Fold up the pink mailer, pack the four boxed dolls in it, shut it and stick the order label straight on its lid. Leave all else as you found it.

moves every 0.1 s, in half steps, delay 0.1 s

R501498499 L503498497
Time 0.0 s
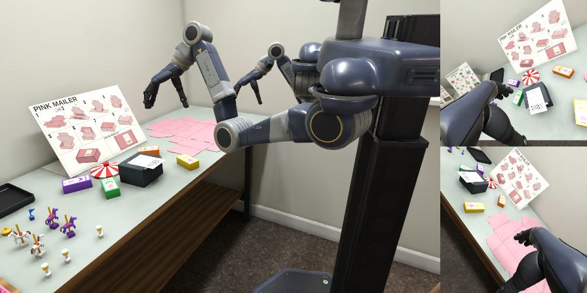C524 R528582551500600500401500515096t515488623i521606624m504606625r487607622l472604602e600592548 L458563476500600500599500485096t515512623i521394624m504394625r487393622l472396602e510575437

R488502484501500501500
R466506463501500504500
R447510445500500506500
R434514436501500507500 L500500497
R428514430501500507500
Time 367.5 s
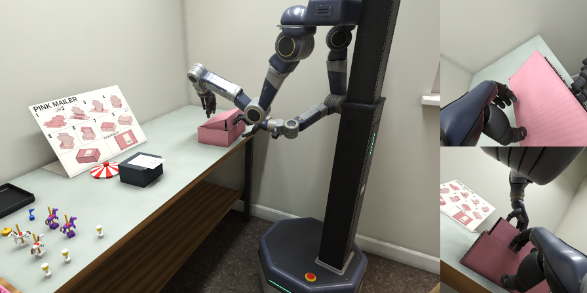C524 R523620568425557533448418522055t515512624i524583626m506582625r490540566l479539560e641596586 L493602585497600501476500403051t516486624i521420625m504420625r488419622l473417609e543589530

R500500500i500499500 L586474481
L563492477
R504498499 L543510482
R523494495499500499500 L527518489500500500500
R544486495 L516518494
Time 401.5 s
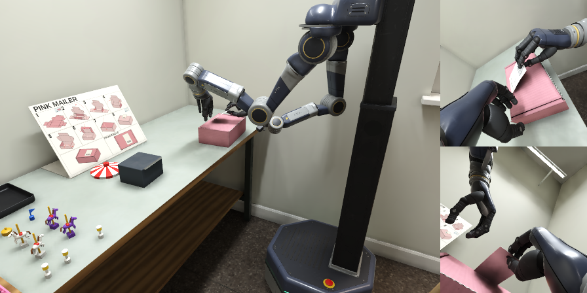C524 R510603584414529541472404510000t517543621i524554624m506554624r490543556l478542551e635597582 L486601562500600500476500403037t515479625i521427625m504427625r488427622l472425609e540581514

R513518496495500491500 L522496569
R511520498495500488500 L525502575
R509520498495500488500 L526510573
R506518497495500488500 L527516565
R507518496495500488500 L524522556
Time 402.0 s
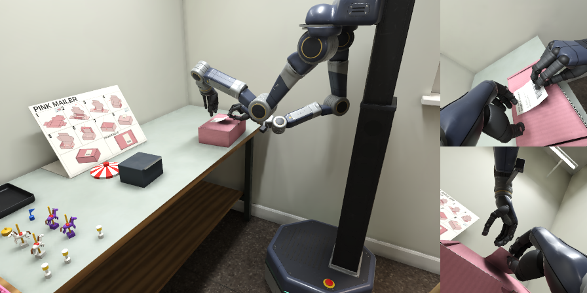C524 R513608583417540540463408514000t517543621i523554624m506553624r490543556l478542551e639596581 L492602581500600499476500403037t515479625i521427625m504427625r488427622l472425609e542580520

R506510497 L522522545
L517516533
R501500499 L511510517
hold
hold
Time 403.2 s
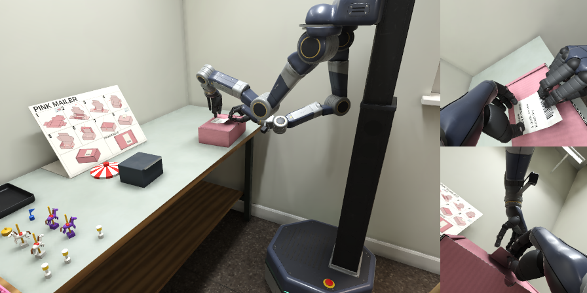C524 R513611583419544539459410516000t517543621i523554624m506553624r490543556l478542551e640596581 L496607590500600500476500403037t515479625i521427625m504427625r488427622l472425609e544580523

R501498499500498500500 L501508499
L501516499
R500498497500498500500 L501520499
L501520499
R500498497500498500500 L501518499
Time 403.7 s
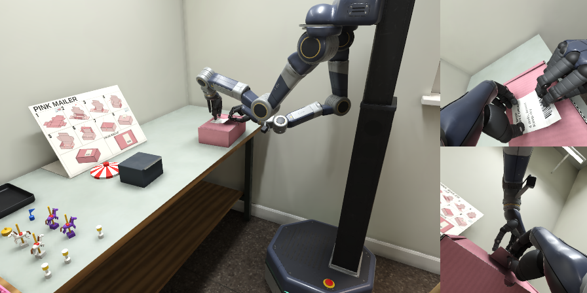C524 R513611583419544538459410515000t517543621i523554624m506553624r490543556l478542551e640596581 L496610590500600500476500403037t515479625i521427625m504427625r488427622l472425609e545580522

L501514499
L500512497
L500510497
L502510496
L502514496
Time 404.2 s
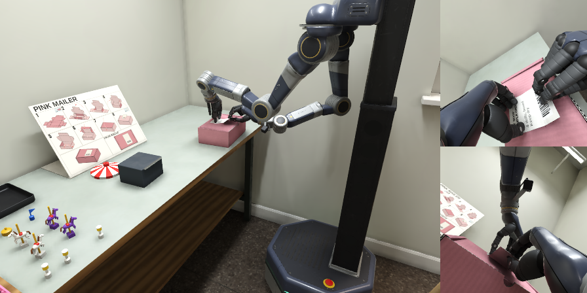C524 R513611583418544537458410515000t517543621i523554624m506553624r490543556l478542551e640596581 L496613590500600500476500403036t515479624i521427625m504427625r488427622l472425609e545581522

Lt500501500
hold
hold
Lm500499501
hold
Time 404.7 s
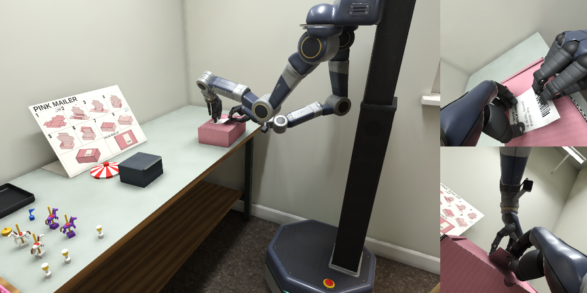C524 R513611582418544537458410515000t517543621i523554624m506553624r490543556l478542551e640596581 L496613590500600501476500403037t515479624i521427625m504428625r488427622l472425609e545581521

Lt499501500
Li500501500
hold
Rt501509497i499493497m500495498
R500498500t500503499i500498499m500498499
R499494501t500499500i500501500m500501500
R499494501t500498500i500502500m500502500
R499494501t500500499i499500500m500500499 Lm499498501
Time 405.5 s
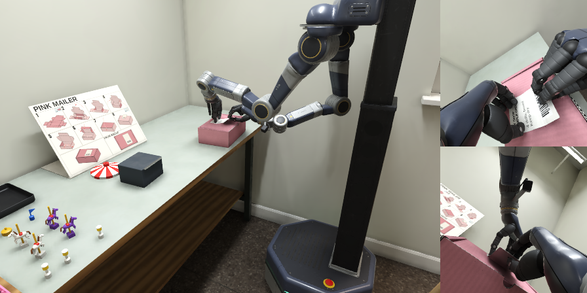C524 R513610583418544537458410515000t517542622i523555624m506555624r490543556l478542551e640596581 L496613590500600501476501403037t515479624i521427625m504428625r488427622l472425609e545581521

R497494500t500499500i500501500m500501500 Lt498501501
R496492501t500496500i500504500m500504500
Rt499489502i501507501m500508501r500498504l500500503 Li501500501
R501496499t498486503i501507501m500507501r500499504l500499503
R512498495t498487502m500505501r500498507l501498506 Li500499500m500498501
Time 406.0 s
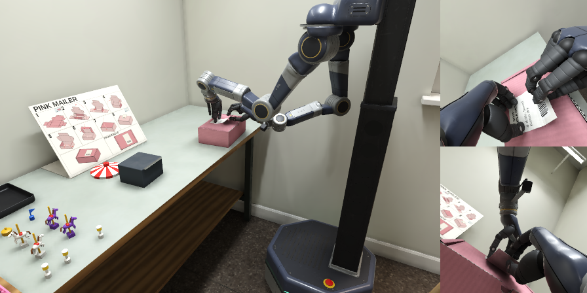C524 R512608583418544537459410515015t517532623i523562625m506562624r490541559l478541553e640596581 L496613590500600500476500403036t515478625i521428626m503427625r488427622l472425609e545581521

R523500490t497490502l500499503 L502514496
R530500489i500501500r500499505l500500503 Lt498502500
R530500486t500502500r500500502l500500502 Lt498503500
R529498487t501506499r500500502
R526498487
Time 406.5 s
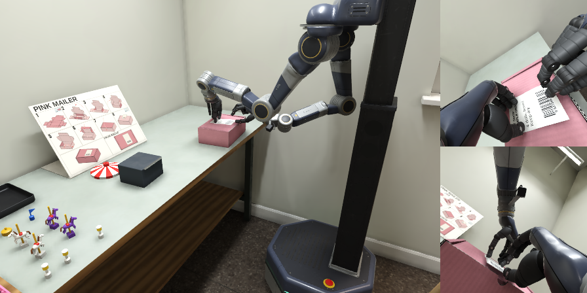C524 R519608580418544537458410515024t515525625i523564625m506564625r490540565l478540558e645596579 L496613590500600500476500403036t515479625i521427625m504427625r488427622l472425609e545581521

R516502491l500499501 Lt498503500m501499502
R504500496t500501500
R501500499
Lm500498501
hold
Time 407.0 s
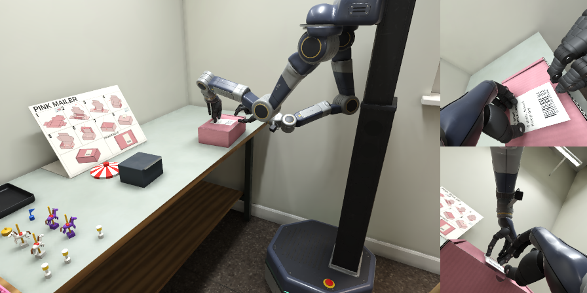C524 R522608579418544537458410515020t515529624i523564625m506564625r490540566l478539559e648595578 L495613590499600501476501403037t515480624i521427625m504428625r488427622l472425609e545581521

Rl501500500
R499500499
Lm500498501
R499500499 Li500501500
Lm500497501
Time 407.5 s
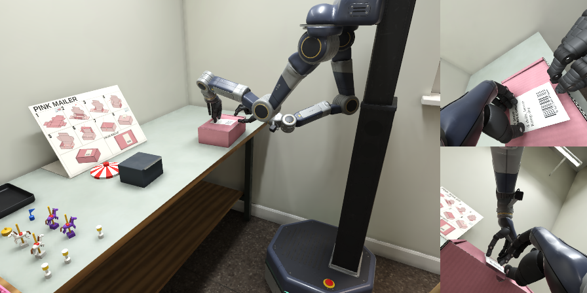C524 R522608578418544537458410515020t515529624i523564625m506564625r490540566l479539559e648595579 L495613590499600501476501403037t515480624i521427625m504427625r488427622l472425609e545581521

Lt498501500
hold
R512496495t500499500i500502500m500502500e515496489 L502508496
R535488487 L503496497
R552480498496500496500t500493500i500507500m500508500 L513482494
R566474521492500488500 L529466487t501500500
R570474544491502481500t500493500i500507500m500507500 L539474483t502499500m500502500
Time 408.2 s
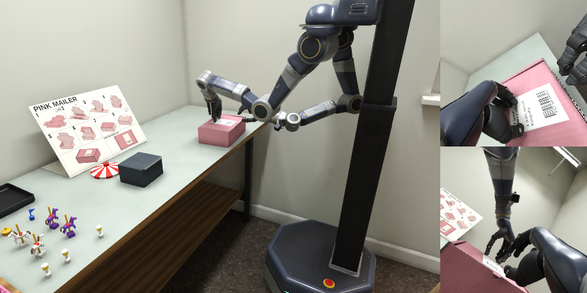C524 R528606577419546537457411516026t515527624i523567625m506567625r490540566l479539559e655593575 L496612589500600500476500403039t513480624i521428625m504425626r488427622l472425609e546581521

R570476556488502478500t500491500i500508500m500508500 L542500483500502500500m500502499
R565478560488502478500t500493500i500507500 L530520486m500502499
R558480558490502480500t500490500i500510500m500510500e551452440 L513526494
R550482549489502483500t500495500i500505500m500505500 L501524499
R542484537491500487500t500492500i500508500m500508500 L497520497
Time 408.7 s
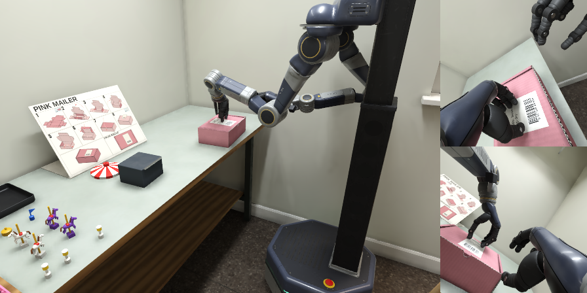C524 R546601592430564532441423525051t515514624i523580625m506580625r490540566l479539559e675580563 L504612586500600500475500403037t515479624i521428625m504427625r488427622l472425609e551586518

R529488525495500491500t500494500 L497514494
Li500499500
R501500501
hold
L500508497
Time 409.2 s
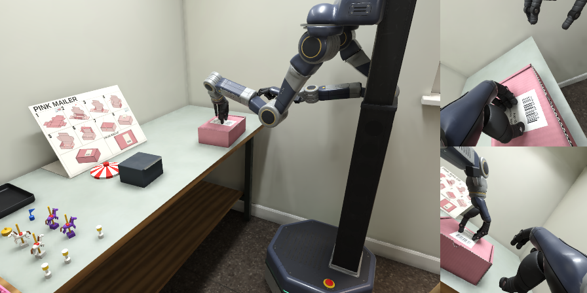C524 R553598597435570529436429529067t515506624i524588625m506588625r490540566l479539559e677575553 L504614586500600501475501403037t515479624i521427625m504427625r488427622l472425609e551586517

L501496499t499501500
L512480495
L527464489m500500501
L540474482
R503498497500500500500 L545500481
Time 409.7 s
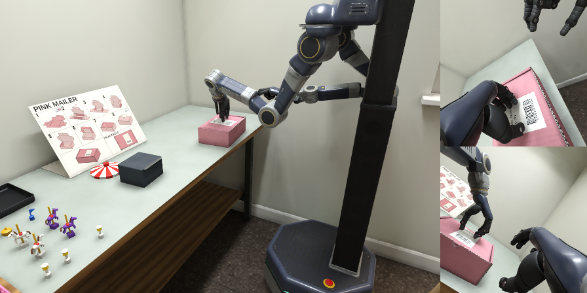C524 R553599598435570529436429529067t515506624i524588625m506588625r490540566l479539559e677575553 L507609584500600500475500403038t515480624i521427625m504427626r488427622l472425609e554587516

L533520486m500500499
L513526494
L500524497
L497520497
L500514494
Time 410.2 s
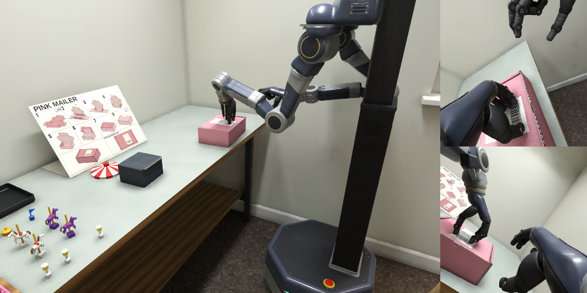C524 R553599597435571529436429529067t515506624i524588625m506588625r490540566l479539559e677575552 L512614582500600500475500403038t515480624i521427625m504427625r488427622l472425609e558590513

Lt500499500m500500501
Li500501500m500499501
Lt501494499i500504499m500501500
L500506497t501489498i500506499m500502500
L501494499t501487498i500507499m500503500
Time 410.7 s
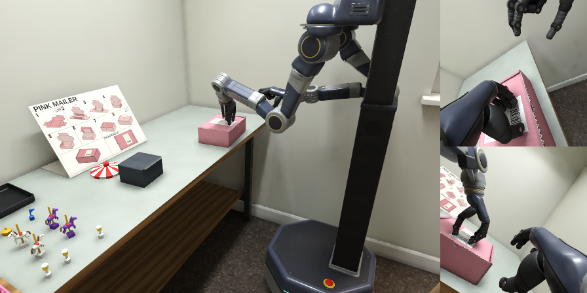C524 R553599597435571529436429529067t515506624i524588625m506588625r490540566l479539559e677575552 L512614582500600501475501403037t515479624i521427625m504427625r488427622l472425609e558590512

L504474499t501492499
L509450498t499509502i500495501m500499501
L509442481501494501500t499514502i500491501m500495500r500497500l500497500e504500507
L508442455507482502500
L503452435513474502500t500509500i500493500m500494500r500494500l500495500
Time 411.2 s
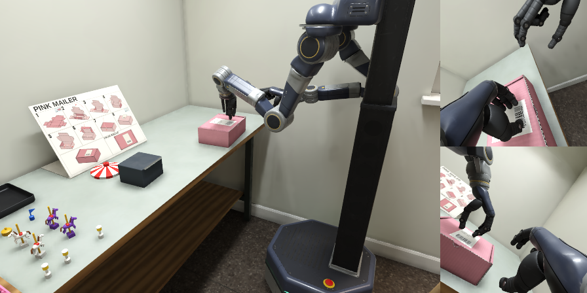C524 R553599598435571529436429529067t515506624i524588625m506588625r490540566l479539559e677575552 L513606580499600501477500403034t515476624i521428625m504427625r488426622l472424609e557589514

L498468426514470501500
L496480425514470501500t500507500i500494500m500494500r500494500l500495500
L496482425513470502500m500496500l500496500
L498482426513470502500t500506500i500494500m500494500r500494500l500494500
L501482426513470502500
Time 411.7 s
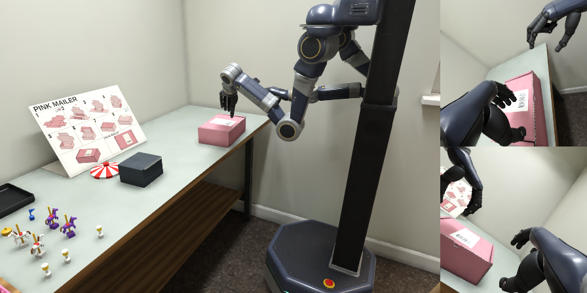C524 R553599597435571529436429529067t515506624i524588625m506588625r490540566l479539559e676575552 L513597561496599513504513401054t515487624i521419625m504419625r488418622l472416609e567595503

L499482425513470502500t500506500i500494500m500494500r500494500l501497500
L498482426513470502500
L498482426514470501500t500506500i500494500m500494500r500494500l500495498
L498482426514470501500
L497484432513472502500t500505500i500495500m500495500r500495499l499494498
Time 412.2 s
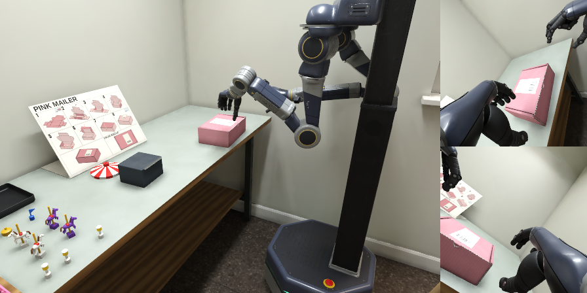C524 R553599597435571529436429529067t515506624i524588625m506588625r490540566l479539559e676575552 L511592541489596524532526409069t515495624i521411625m504411625r488410622l473410609e580597492

L500486441510474502500
L500490459507482502500r500498500
L501496483
hold
hold
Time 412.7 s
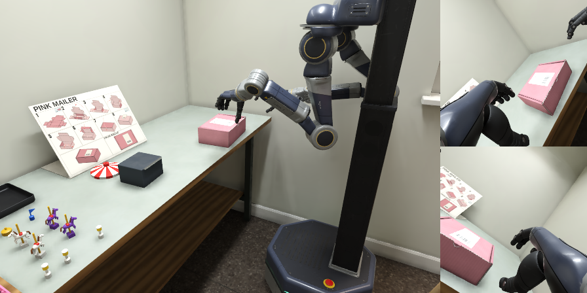C524 R553598597435571529436429529067t515506624i524588625m506588625r490540566l479539559e676575552 L511588528482594530548534419079t514500624i521406625m504406625r487405622l472404607e589596487

hold
hold
L501500501
hold
hold
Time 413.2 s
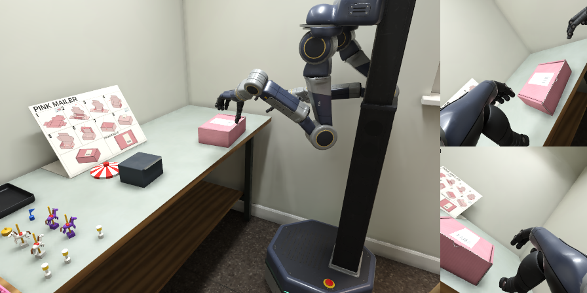C524 R553599597435571529436429529067t515506624i524588625m506588625r490540566l479539559e676575552 L511588529482594529548534419079t514500624i521406625m504406625r488405622l472404607e589596487

hold
L501500499
hold
hold
hold
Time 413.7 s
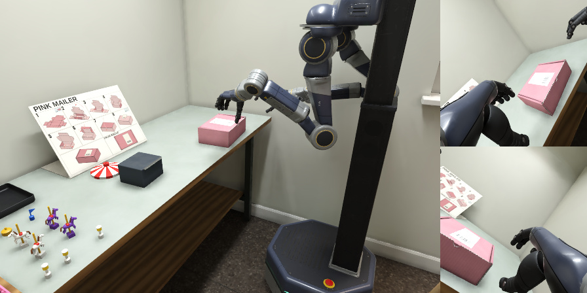C524 R553599597435571529436429529067t515506624i524588625m506588625r490540566l479539559e676575552 L511589529482594529548534419079t514500624i521406625m504406625r488405622l472404607e589596487

done
